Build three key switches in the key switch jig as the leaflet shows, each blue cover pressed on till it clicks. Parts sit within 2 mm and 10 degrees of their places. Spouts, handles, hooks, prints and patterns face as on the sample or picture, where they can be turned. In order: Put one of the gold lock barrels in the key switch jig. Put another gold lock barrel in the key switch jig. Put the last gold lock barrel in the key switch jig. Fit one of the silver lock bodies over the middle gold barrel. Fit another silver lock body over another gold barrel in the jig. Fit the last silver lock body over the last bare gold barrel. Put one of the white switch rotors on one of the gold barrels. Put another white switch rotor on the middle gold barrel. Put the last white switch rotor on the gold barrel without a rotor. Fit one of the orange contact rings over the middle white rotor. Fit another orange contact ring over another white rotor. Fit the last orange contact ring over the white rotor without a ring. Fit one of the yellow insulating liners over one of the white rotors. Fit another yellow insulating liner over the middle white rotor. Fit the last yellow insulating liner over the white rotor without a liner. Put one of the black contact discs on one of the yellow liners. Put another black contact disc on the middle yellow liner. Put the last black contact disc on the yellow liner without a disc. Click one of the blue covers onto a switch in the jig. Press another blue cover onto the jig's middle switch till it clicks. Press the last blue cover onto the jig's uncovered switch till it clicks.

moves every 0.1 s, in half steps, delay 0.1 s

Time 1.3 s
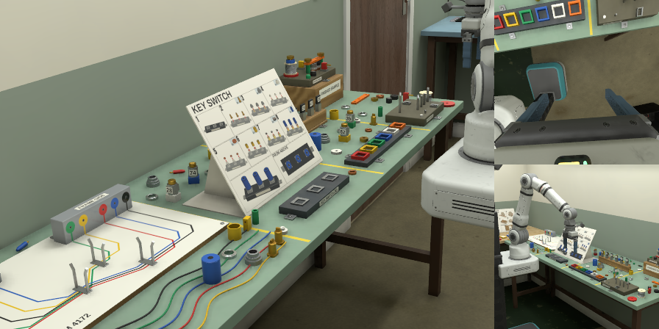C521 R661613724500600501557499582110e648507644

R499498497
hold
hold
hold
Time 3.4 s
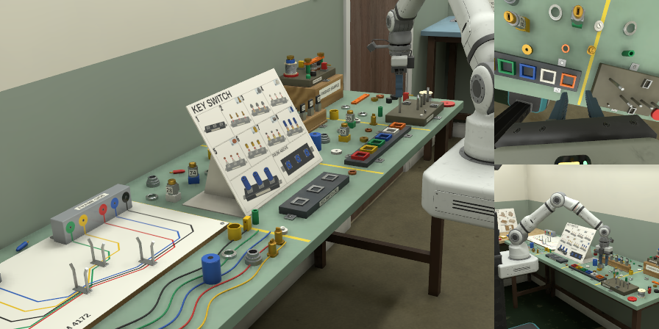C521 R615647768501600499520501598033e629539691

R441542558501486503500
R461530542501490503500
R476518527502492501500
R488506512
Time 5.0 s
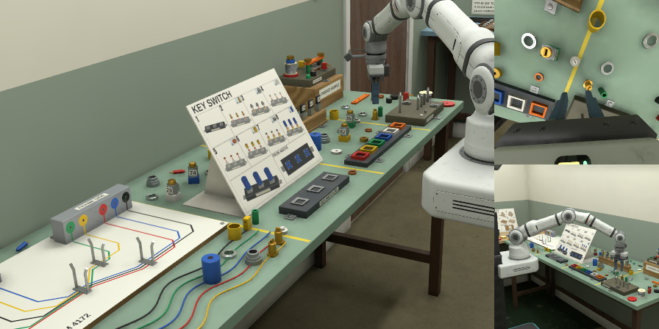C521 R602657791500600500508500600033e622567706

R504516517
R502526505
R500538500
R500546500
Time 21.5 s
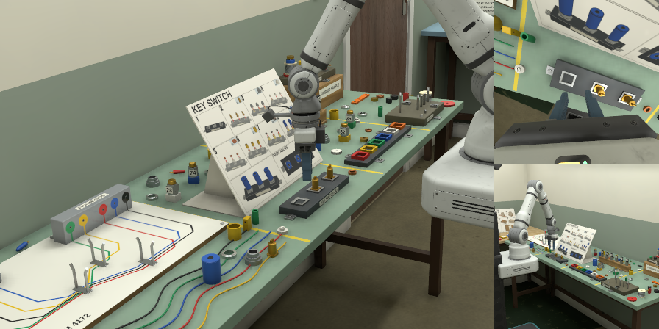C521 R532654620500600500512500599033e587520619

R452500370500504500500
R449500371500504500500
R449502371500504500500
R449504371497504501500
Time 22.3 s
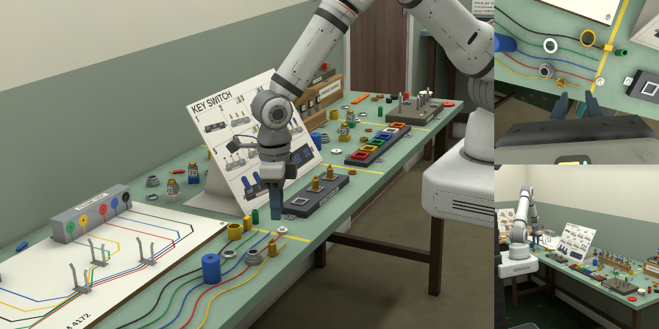C521 R513656570500600500517500599033e576531593

R484508461
hold
R498500495
hold
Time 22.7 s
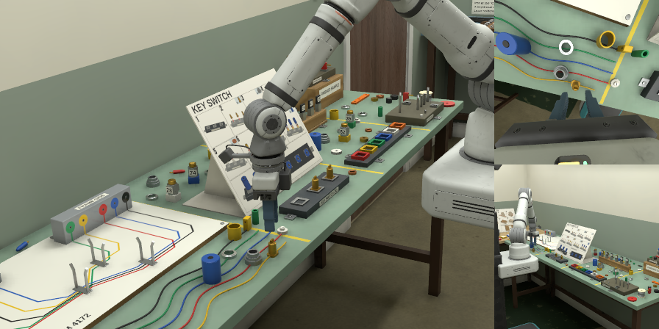C521 R510657563500600500518500598033e574535587

hold
R500500500499496502500
R500500500499488502500
R500502500500476500500
R499502497500466500500
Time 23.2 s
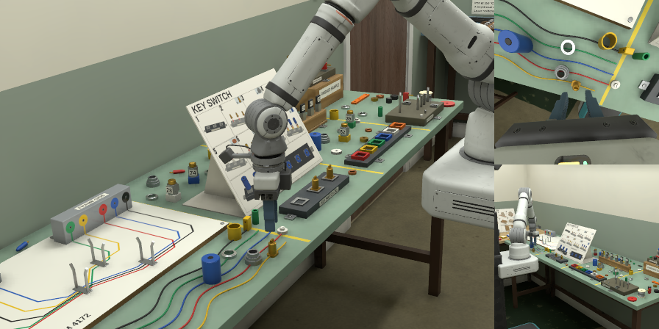C521 R510657563499600500513500599033e574535588

R499504497500464500500
R499502497498466499500
R500502500498474499500
R500502500500484500500
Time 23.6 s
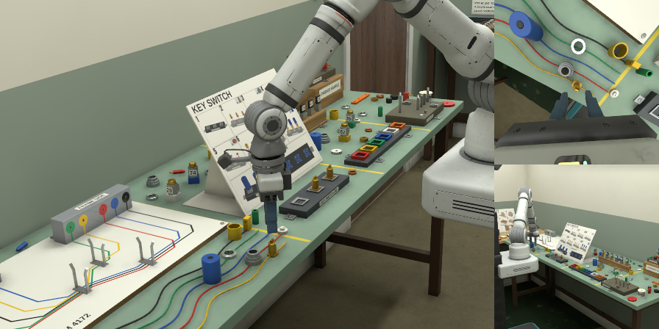C521 R510658563500600500489500599033e573536587

R500512500
R500524500500498500500
R500540500
R500546500
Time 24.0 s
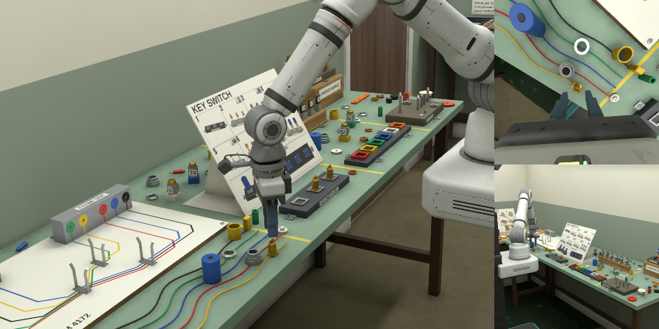C521 R510661563500600500484500599033e572537587

R500546500
R500538500
R502526501
R500516500
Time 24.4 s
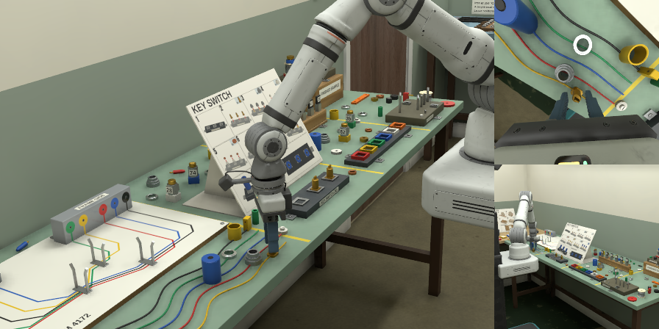C521 R510670563500600500484500599033e568542586

hold
hold
hold
R502498501500500500476
hold
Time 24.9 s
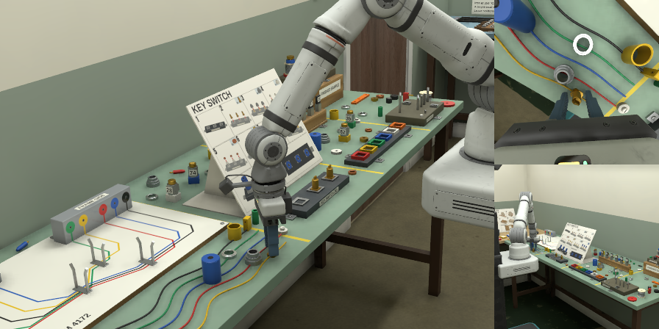C521 R510671563500600500484500599033e568543585

R500500500
hold
hold
hold
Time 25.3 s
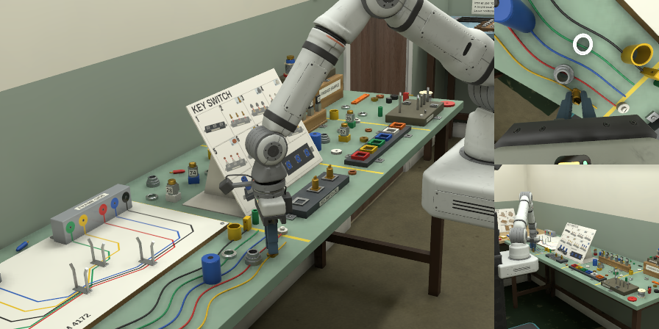C521 R510671563500600500484500599016e568543585

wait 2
R500484500
R500464500
R500432500
R503412503
R506416518
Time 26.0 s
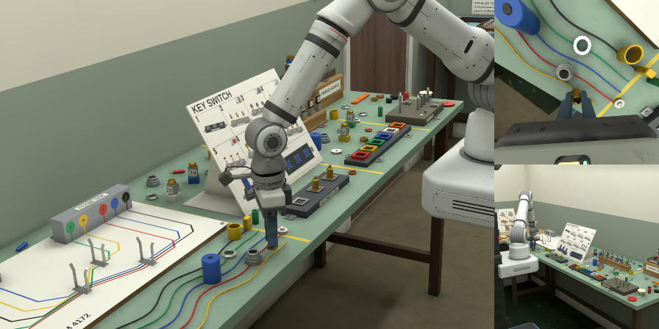C521 R510665563500600500484500599016e570539586

R512438540
R523468575
R534486607
R542496630
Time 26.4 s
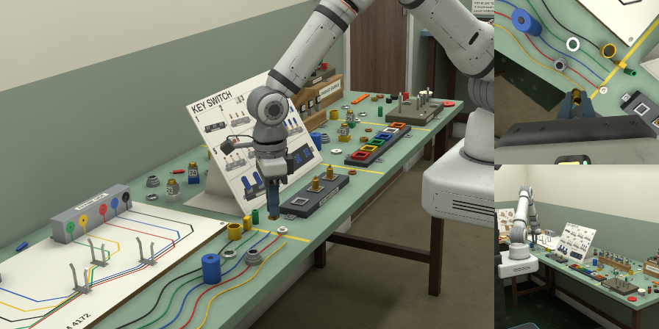C521 R512651570500600499484500599016e577530592

R543500637
R545508638
R545516633
R537528615
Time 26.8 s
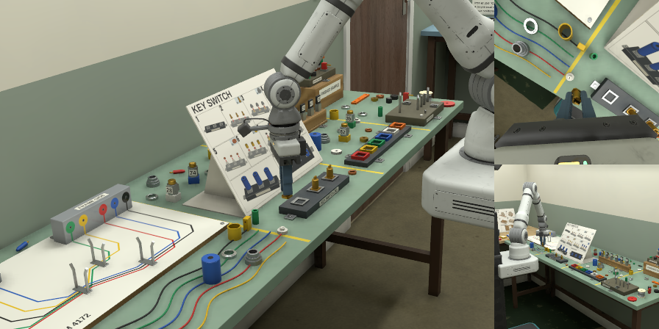C521 R521652597500600499484501599016e582523606

R530538590
R520536560
R513524538
R506510518
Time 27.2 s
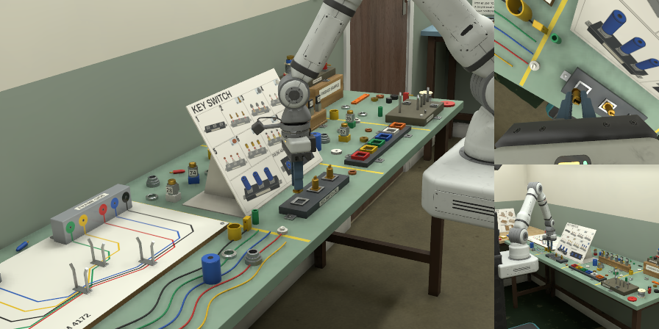C521 R527658616500600499484501599016e581524616

R501504507
hold
hold
hold
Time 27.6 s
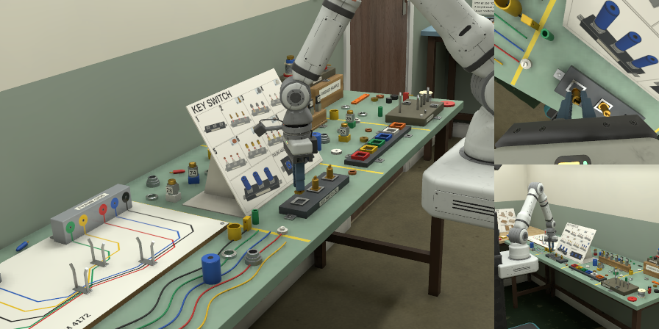C521 R528660619500600500484500599016e580524617

R501508498
R501516498500502500500
R501522498
R501520498
R501518498
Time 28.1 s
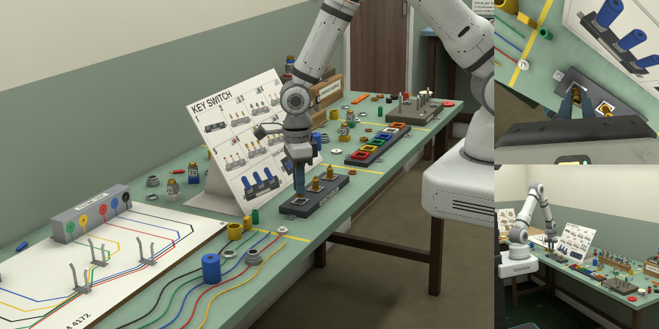C521 R528662618500600500485500599016e578526617

R500514500
R500510500
R500508500
hold
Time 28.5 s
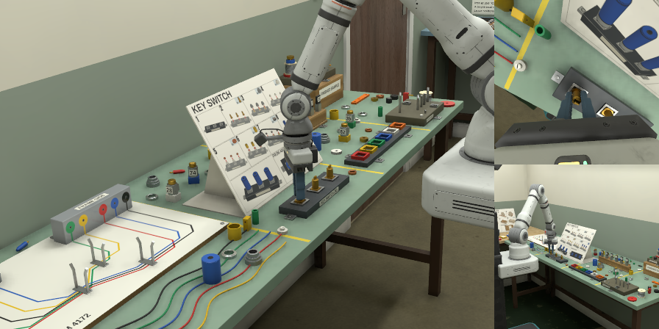C521 R528666618500600500485500599016e576528617

hold
hold
R502500501500500500512
hold
hold
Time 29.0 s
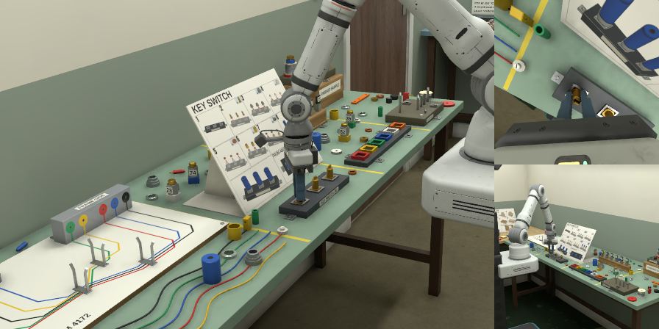C521 R528666618500600500485500599016e576528617

hold
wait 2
R500490500
R498476499
R497458497500502500500
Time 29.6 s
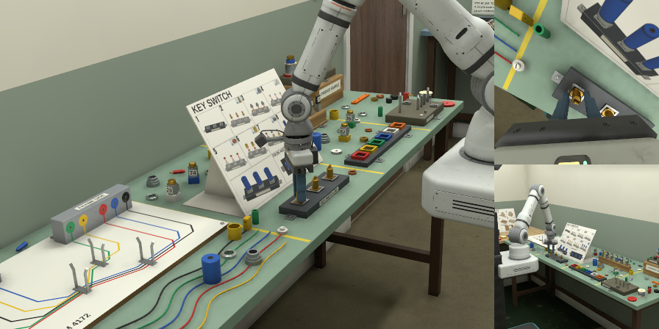C521 R528666618500600500485500599028e576528617

R494442489500506500500
R487444469500516500523
R473464439500532500500
R459486410500546500500
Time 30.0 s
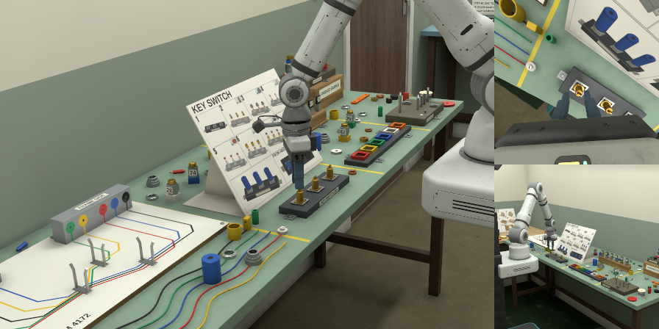C521 R527656616500600500490500599028e582523615

R447498387501560498500
R442500374500566500500
R440500367500570500500
R440502367500570500500
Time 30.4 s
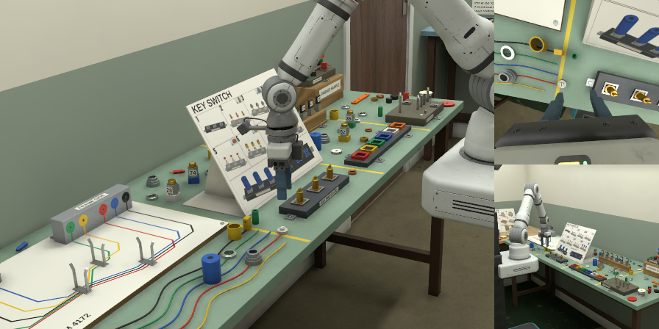C521 R517654595500600500527500596051e578527604

R441504370500570500500
R446508380499564502500
R452514396499554502500
R463514422499542502500
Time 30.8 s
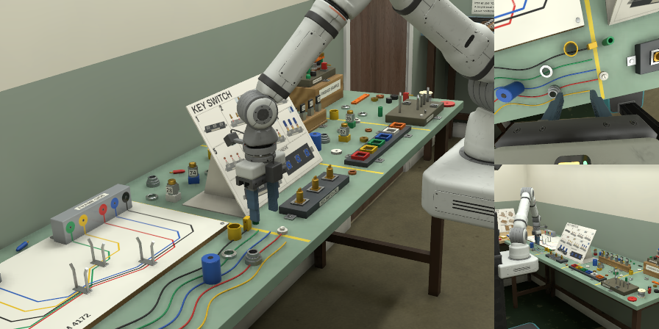C521 R506655569500600501568499573051e572536591

R476512449500528500500
R487506473499516502500
R496502490
hold
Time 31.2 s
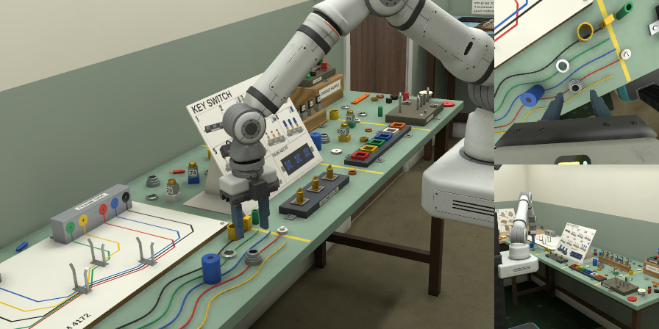C521 R500657557500600501583500556051e569543584

hold
R500514500
R500532500
R500550500499500497500
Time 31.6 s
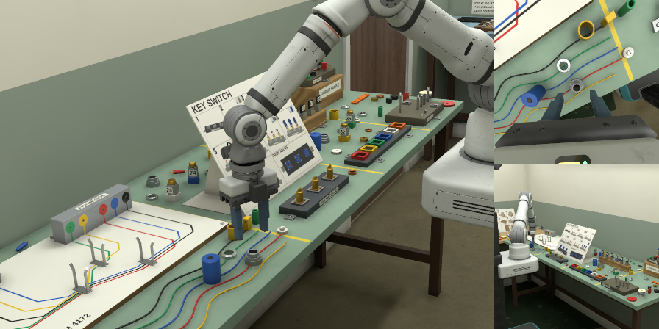C521 R500659556499600500583500556051e568543584

R500556500
R500556500500500500500
R500548500
R500532500
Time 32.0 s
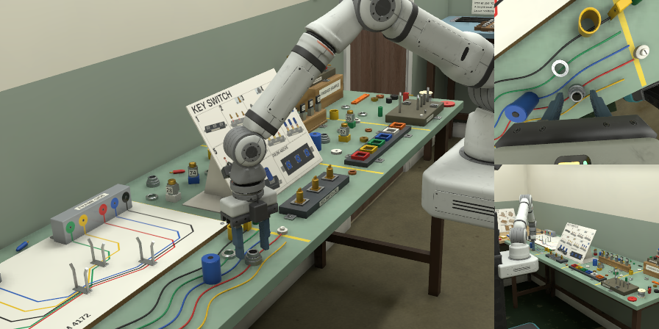C521 R500670556500600500583500556051e564549583

R500518500
R500506500
hold
hold
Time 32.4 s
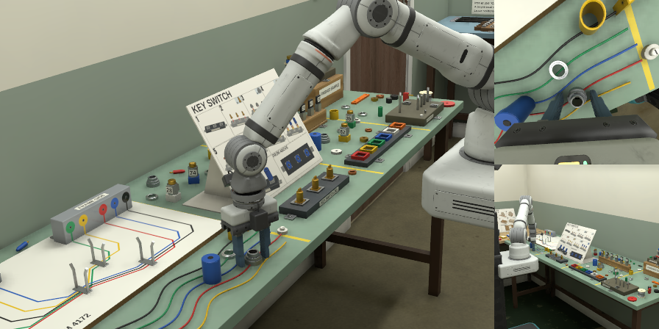C521 R500673556500600500583500556051e563552582

R500500500500500500477
hold
hold
hold
hold
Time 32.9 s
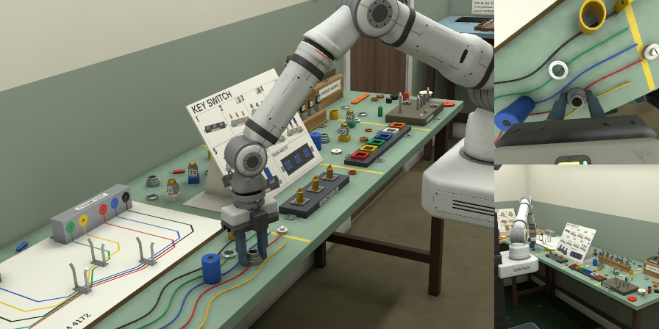C521 R500673556500600500583500556036e563552582

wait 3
R500484500
R500462500
R500430500
R503412503
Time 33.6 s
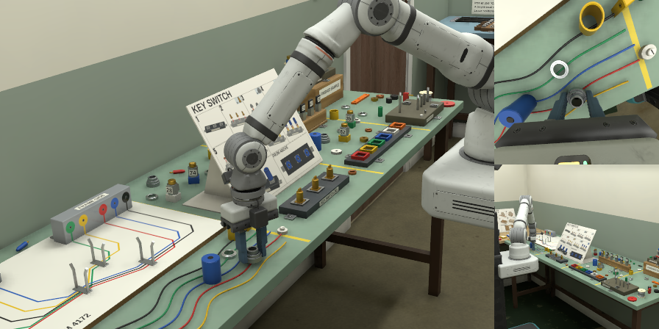C521 R500670556500600500583500556036e564550582

R508418516
R518438535
R532466569
R548484600
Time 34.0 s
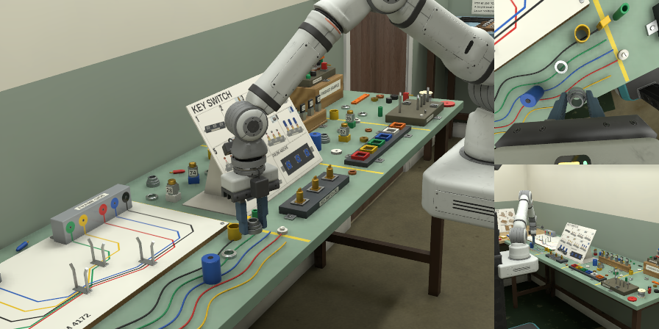C521 R501655559500600500583500556036e570540586

R561496620
R564498628
R563500630
R562500632
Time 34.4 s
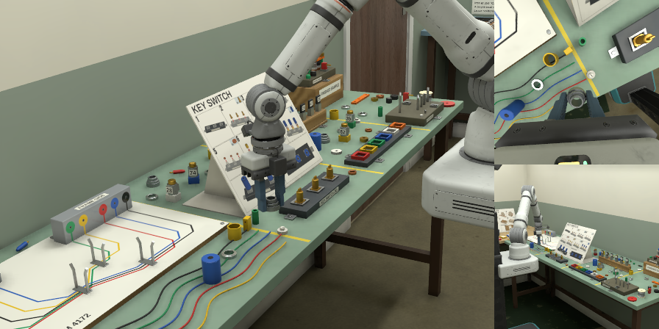C521 R512653582500600500583500556036e576529598

R565500631
R565498631
R565498631
R562498627
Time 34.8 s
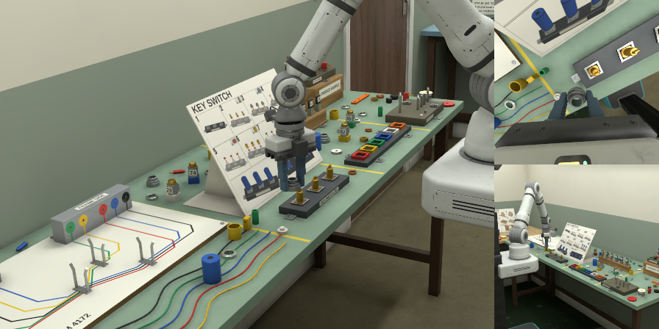C521 R525653608500600500583500556036e583522611

R555500614
R545500594
R531500567
R519500543500500500500
